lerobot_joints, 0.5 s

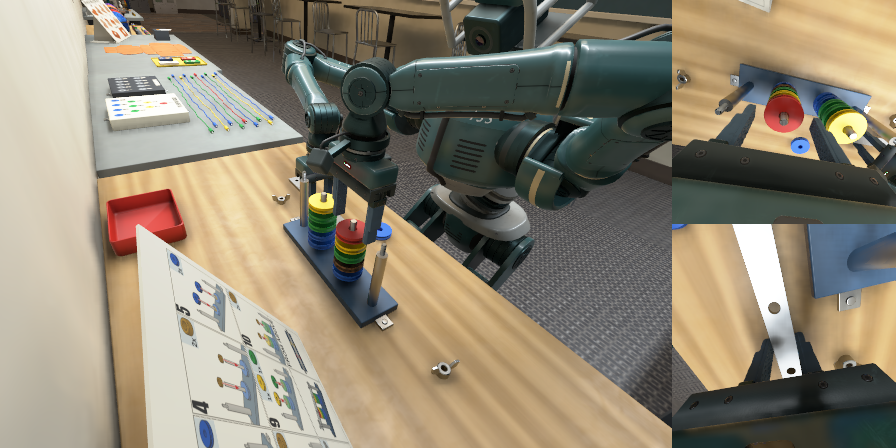R joints 108 42 -108 122 -81 79 -14, 369 -142 13, -1 0 -100, 100 1 -1, 31. L joints 131 24 -120 95 -53 79 57, 451 104 140, 0 0 -100, 0 -100 0, 76. Torso joints 256. Base. Camera 717 428 445, -46 -65 -60, -84 54 7
{"right_j1.pos": 107.7, "right_j2.pos": 42.3, "right_j3.pos": -107.7, "right_j4.pos": 121.8, "right_j5.pos": -81.5, "right_j6.pos": 78.8, "right_j7.pos": -13.7, "right_grip.pos": 29, "left_j1.pos": 131.4, "left_j2.pos": 24.5, "left_j3.pos": -120.4, "left_j4.pos": 94.8, "left_j5.pos": -53.3, "left_j6.pos": 79.1, "left_j7.pos": 56.6, "left_grip.pos": 69, "t1.pos": 255.6, "forward.pos": 0.0, "left.pos": 0.0, "turn_left.pos": 0.0}

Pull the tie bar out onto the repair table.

{"right_j1.pos": 107.9, "right_j2.pos": 42.4, "right_j3.pos": -107.5, "right_j4.pos": 121.8, "right_j5.pos": -81.2, "right_j6.pos": 79.0, "right_j7.pos": -13.7, "right_grip.pos": 1, "left_j1.pos": 127.5, "left_j2.pos": 24.1, "left_j3.pos": -124.1, "left_j4.pos": 98.4, "left_j5.pos": -57.2, "left_j6.pos": 71.7, "left_j7.pos": 58.6, "left_grip.pos": 69, "t1.pos": 254.5, "forward.pos": -0.2, "left.pos": 0.2, "turn_left.pos": 0.0}
